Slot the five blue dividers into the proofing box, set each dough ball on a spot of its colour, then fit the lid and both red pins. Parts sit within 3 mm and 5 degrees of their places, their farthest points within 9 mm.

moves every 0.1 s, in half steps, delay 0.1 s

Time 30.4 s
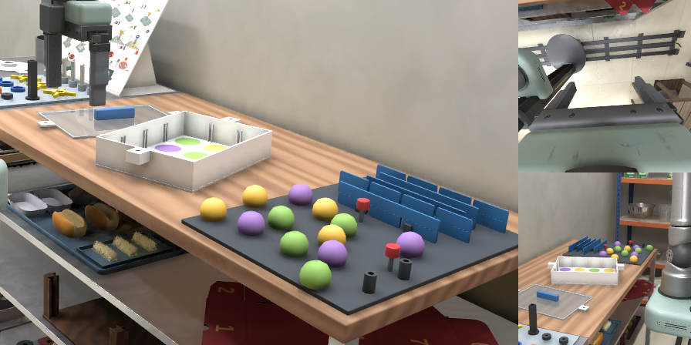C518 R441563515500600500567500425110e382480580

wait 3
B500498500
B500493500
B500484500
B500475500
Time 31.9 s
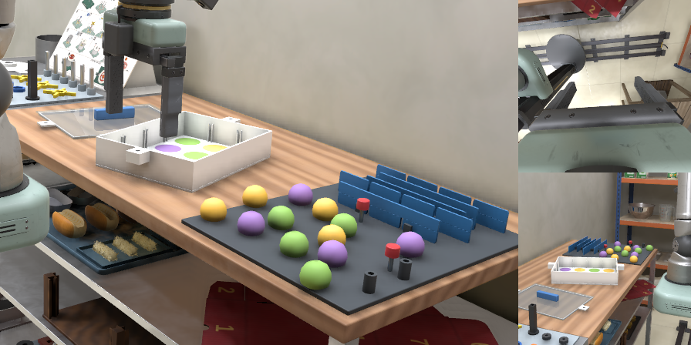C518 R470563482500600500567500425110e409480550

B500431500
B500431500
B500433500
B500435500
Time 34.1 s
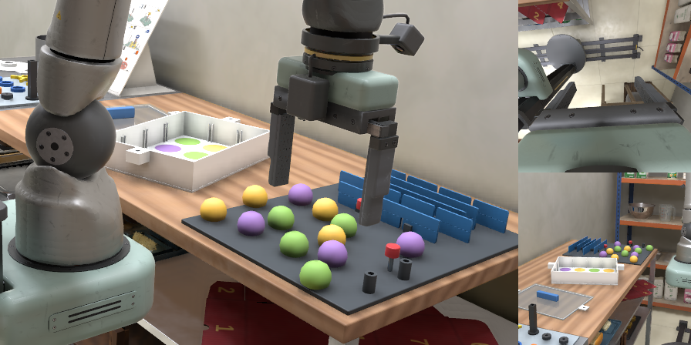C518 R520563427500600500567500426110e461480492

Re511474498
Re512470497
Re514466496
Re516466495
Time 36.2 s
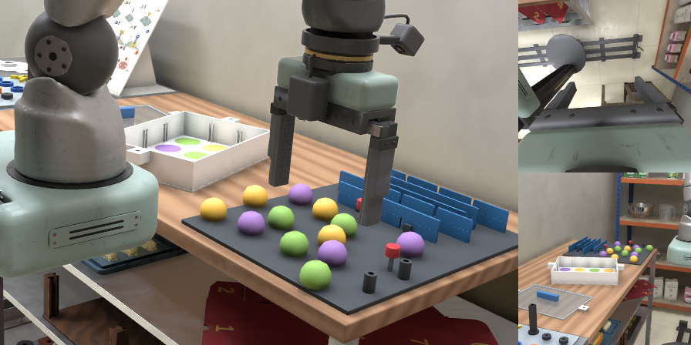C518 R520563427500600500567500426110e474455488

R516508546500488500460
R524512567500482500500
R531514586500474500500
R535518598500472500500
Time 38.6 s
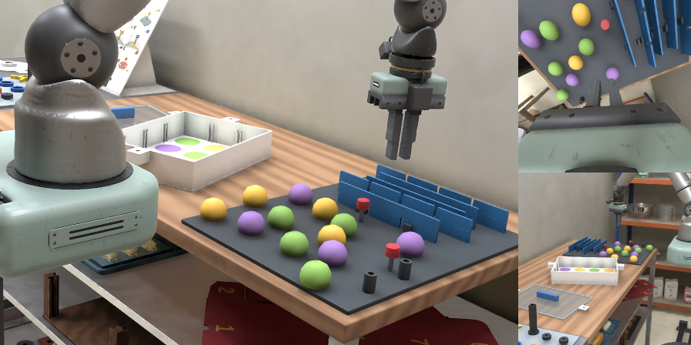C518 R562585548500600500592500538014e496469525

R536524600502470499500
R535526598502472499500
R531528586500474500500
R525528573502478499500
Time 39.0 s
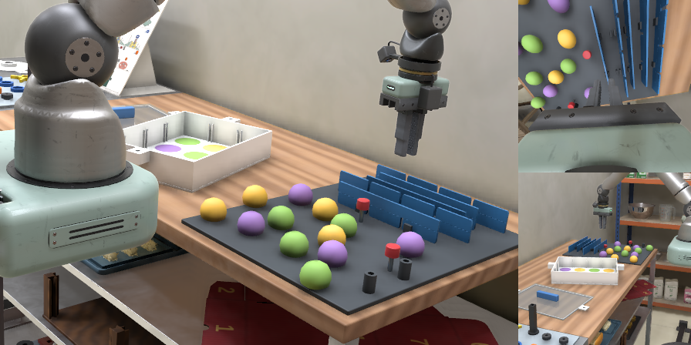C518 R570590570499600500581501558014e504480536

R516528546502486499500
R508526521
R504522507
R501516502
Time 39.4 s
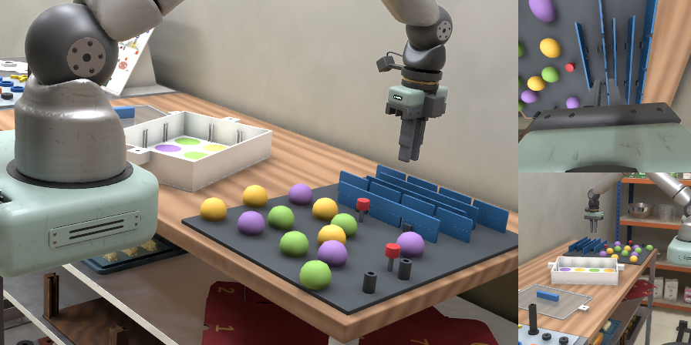C518 R574596581499600500574501567014e509489541

R500510500
R499504498500498500500
hold
R500500500
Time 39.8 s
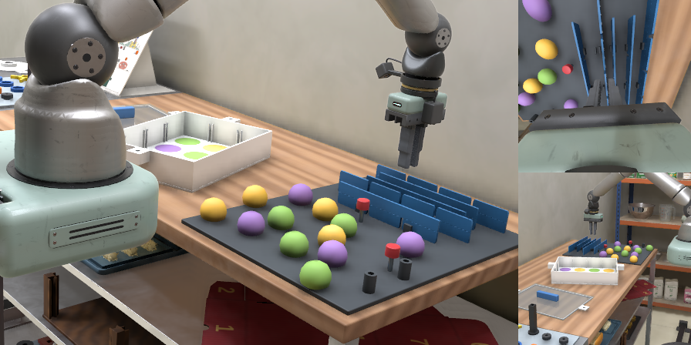C518 R574598582500600500574500567014e510490542

hold
hold
R498512501
R498524504
R497540507
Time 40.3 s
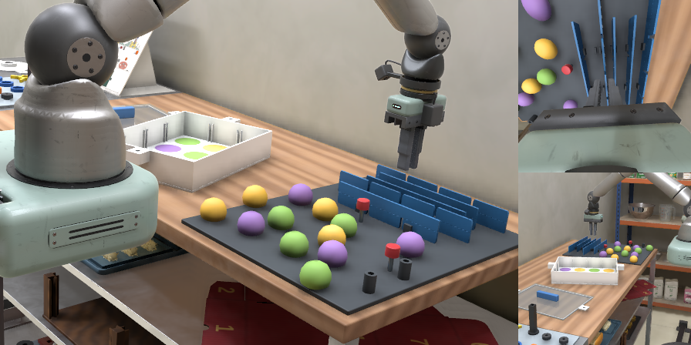C518 R574600582500600500574500567014e510490542

R497548507
R498552504
R499546503
R498538501
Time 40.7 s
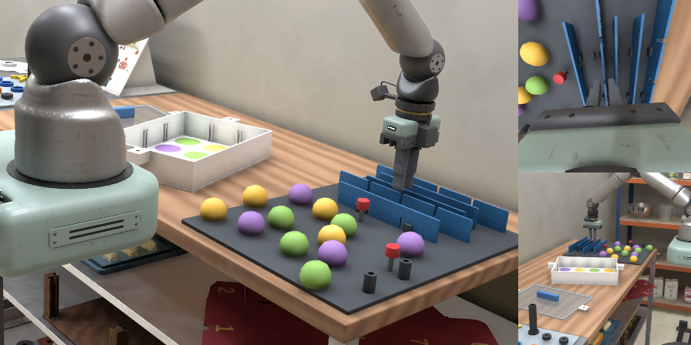C518 R573611583499600500574500567014e513496544

R500528500
R500516500
hold
hold
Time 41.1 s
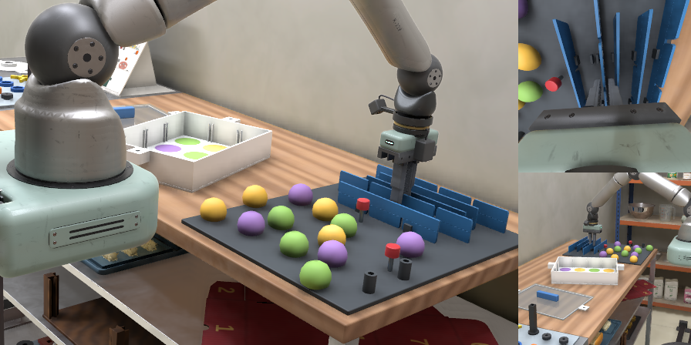C518 R573616583500600500574500567014e514499545

R500500500499500498487
hold
hold
hold
hold
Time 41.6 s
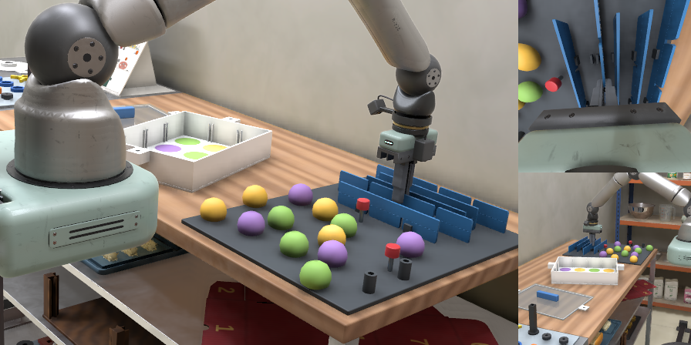C518 R573616583500600500574500567003e514499546

hold
R500488500
R500472500
R500450500
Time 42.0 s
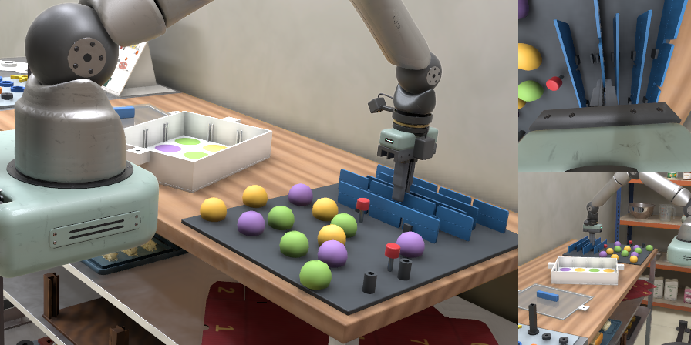C518 R573614583500600500574500567003e514499545

R498432501500502500500
R488426507500506500500
R471430517500508500500e462454502
R447444532500516500500e450454514
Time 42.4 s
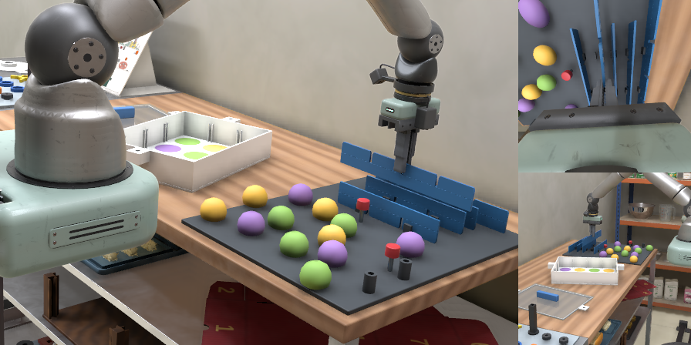C518 R571600584501600500576500565003e510491543

R425458542500524500500e443458522
R413472550498528501500
R411484553498530501500
R409492554500530500500
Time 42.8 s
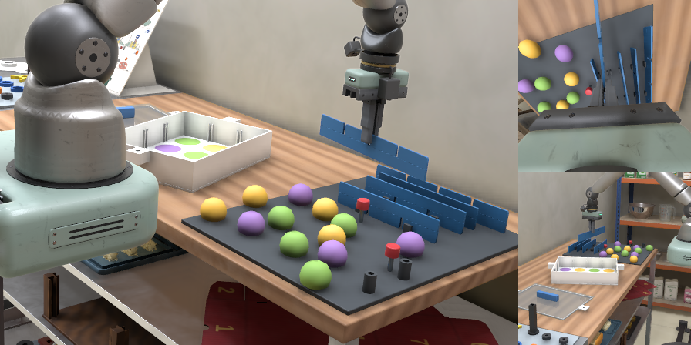C518 R555591594501600499587500550003e498481547

R409496554500528500500
R409498554498528501500
R409502554498530501500
R409500554498530501500
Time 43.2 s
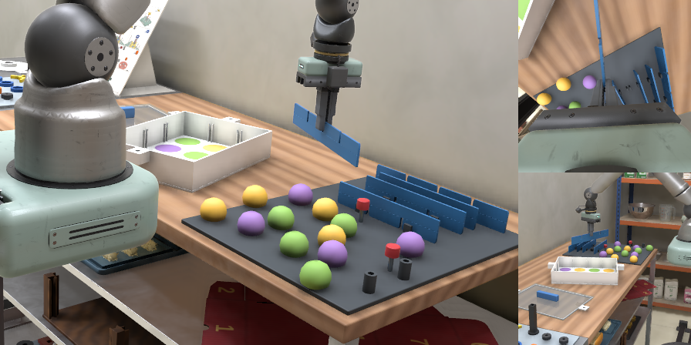C518 R534591606500600499595500530003e486477554

R408500553500530500500
R409500554500530500500
R408500553498528501500e440502531
R410500552498528501500e440504531
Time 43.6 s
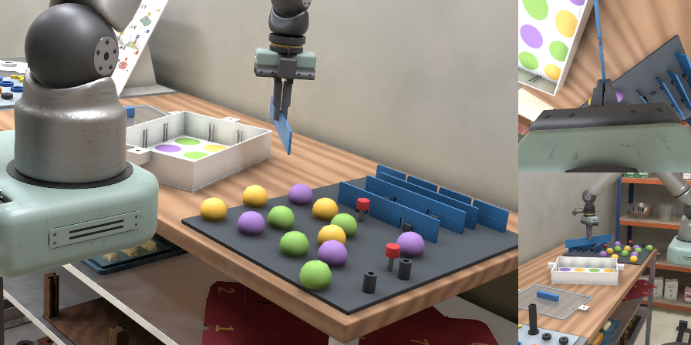C518 R514591617500600498600500507003e474476560

R409500554499530498500e445506528
R409500554499530498500e448508526
R409500554498530501500e448512526
R409500554499530503500
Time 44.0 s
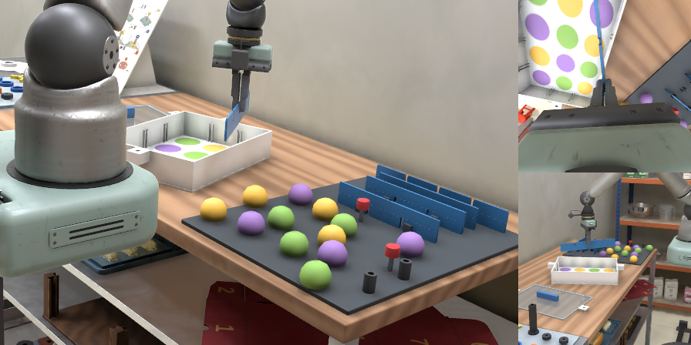C518 R494591629500600497599499485003e461477566

R409502554500528500500
R408506553500528500500
R411508551500528500500
R424512545500526500500
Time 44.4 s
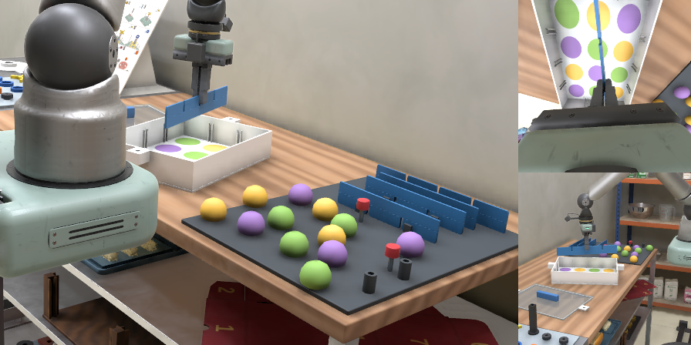C518 R474592641499600497593500463003e450481572

R440516536500520500500
R465520523501512502500
R485522509
R495518503
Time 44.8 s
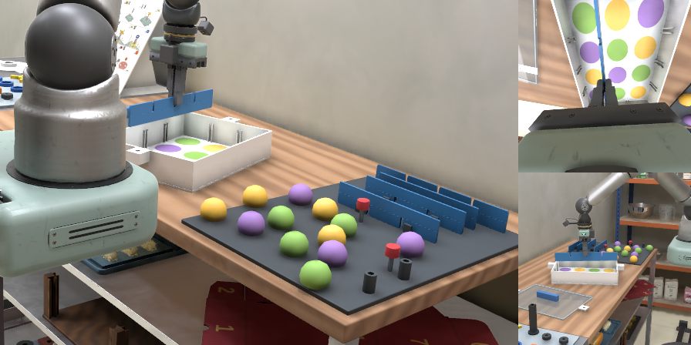C518 R463595647498600497587500451003e443486577

R498514501500500500500
R500510500
R502504499
hold
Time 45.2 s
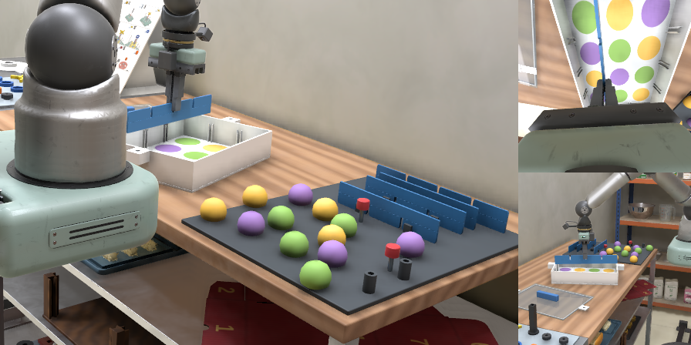C518 R462598648498600497587500451003e443488578

hold
hold
R503500498
R508500498
R508504498
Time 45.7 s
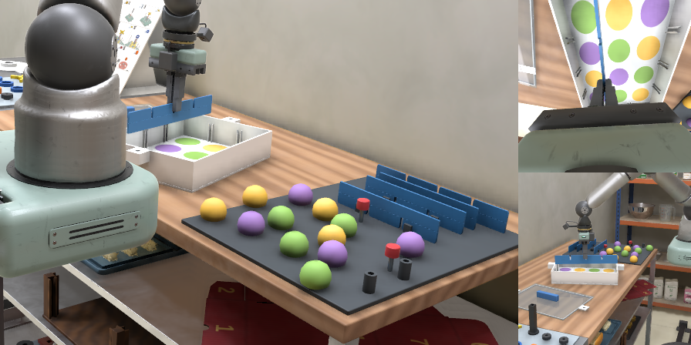C518 R463598647498600497587500451003e443488578

R503508498
R500514500
R500516500
R501516502
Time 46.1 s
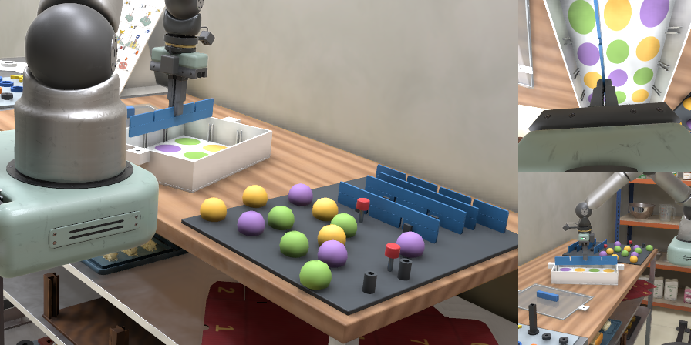C518 R464600647498600497587500451003e444489578

R502516503
R501516502502500499500
R500514500503500498500
R497512499503500498500
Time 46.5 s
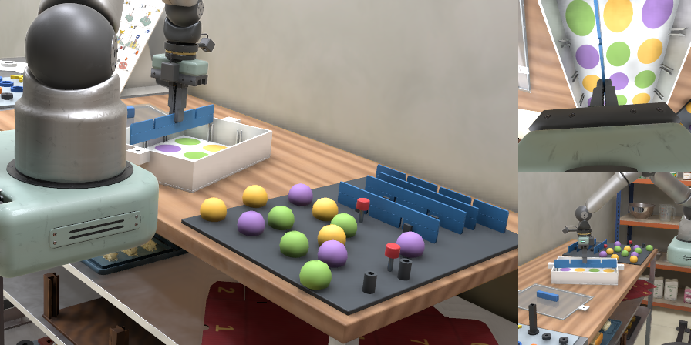C518 R464604647498600497587500451003e444491580

R499516498503500498500
R499522498
R499524498502500499500
R500528500
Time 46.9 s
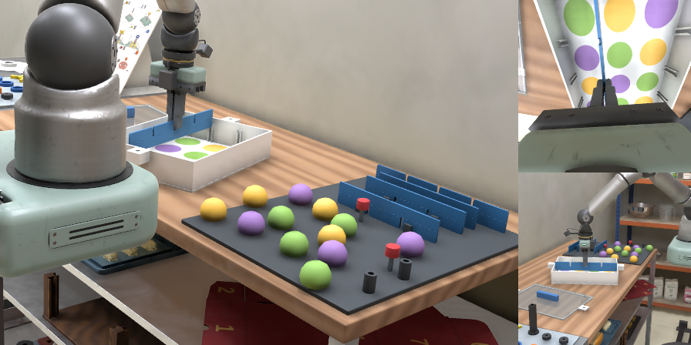C518 R464608647500600500587500451003e444492580

R500530500
R500528500
R500524500
R500520500
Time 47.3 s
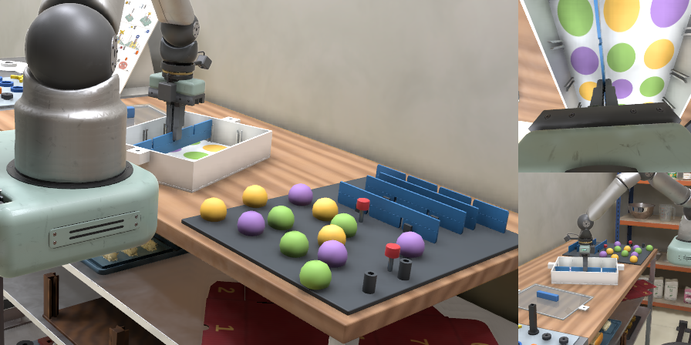C518 R464614647500600500587500451003e444495582

R500514500
hold
hold
R500504500500500500513
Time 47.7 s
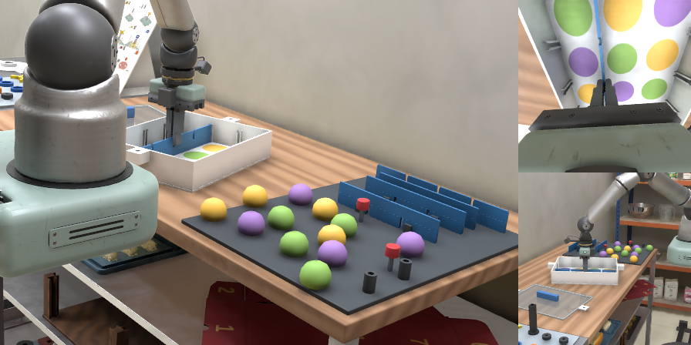C518 R464616647500600500587500451003e444497583

hold
hold
R500498500
hold
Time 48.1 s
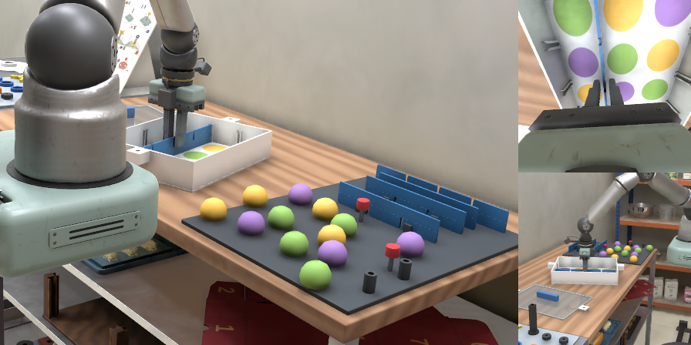C518 R464617647500600500587500451016e444497584

hold
hold
R500488500
R500472500
R502446499
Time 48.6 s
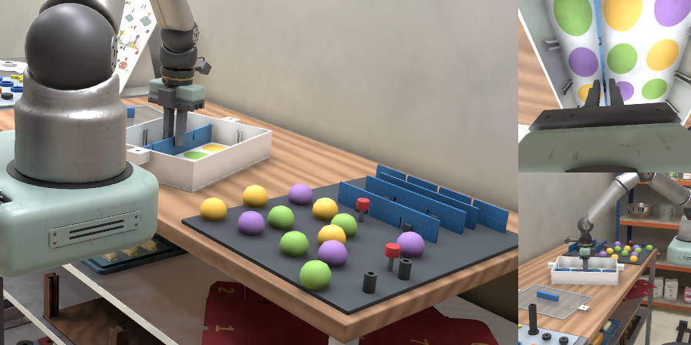C518 R464616647500600500587500451016e444496583

R508426498500498500500e491458473
R527420491500492500500
R550426479500486500500
R578440470500480500500
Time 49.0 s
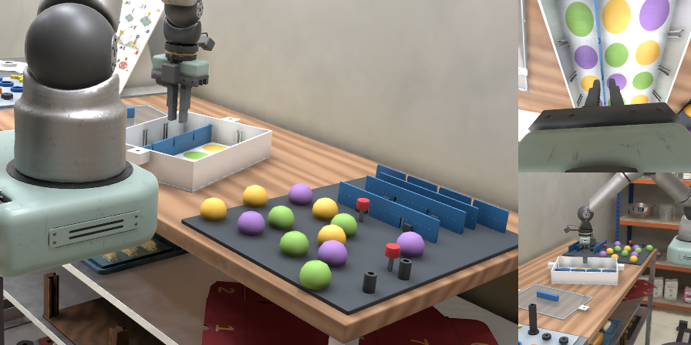C518 R466601646500600500589500454016e444488578

R591458465500476500504
R599476462497474499500
R603486462497472499500
R601494463500470500500
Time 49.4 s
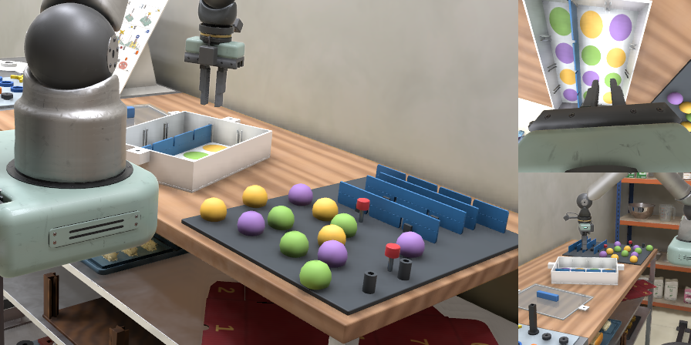C518 R485592639500600500595500470020e455481571

R602498460500472500500
R602500460500472500500
R603500462500472500500
R602500460500472500500
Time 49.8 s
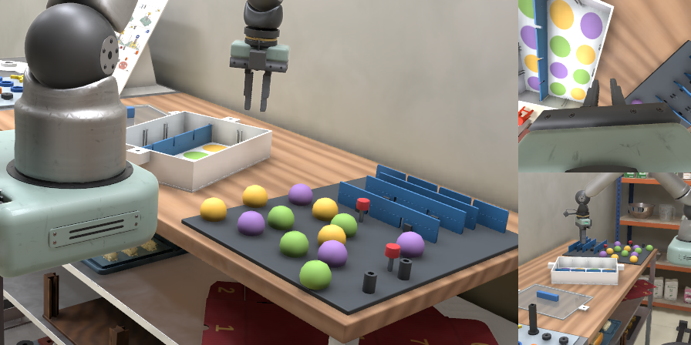C518 R508591631500600500600500491020e468481567

R604500459500472500500
R603500462500472500500
R603500462500472500500e555520483
R602500460500472500500e555522483
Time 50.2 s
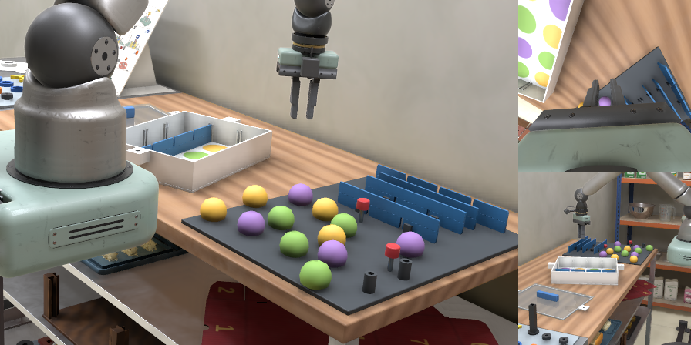C518 R531591622500600500599500513020e482483563

R602500460502472499500e558524480
R605500461502472499500
R605500461500472500500
R602502460499472498500
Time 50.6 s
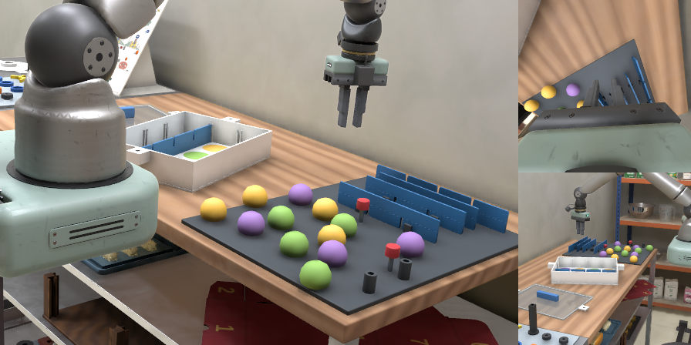C518 R553591613500600500594500534020e495489559

R602502460499470498500
R603504462500472500500
R601508463500472500500
R589512466502476499500
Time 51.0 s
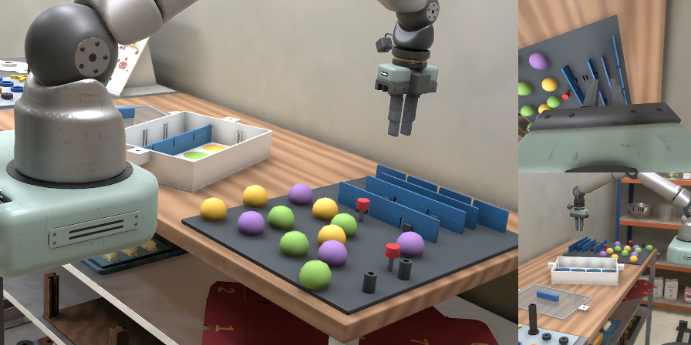C518 R576591605500600500584500554020e509500554

R573514470502480499500
R547520481500486500500
R524524493
R509520499
